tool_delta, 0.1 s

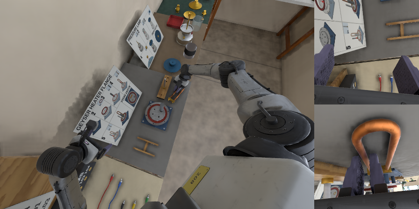R 150 840 449, -34 84 -43, 78 -1 -62, 13. L -247 540 47, 17 90 41, 80 11 -59, 94. Base. Head -44 69. Camera 1684, 0 93 36, 100 0 0

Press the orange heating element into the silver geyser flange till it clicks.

R500500500500500500487 L500500500 B500500500
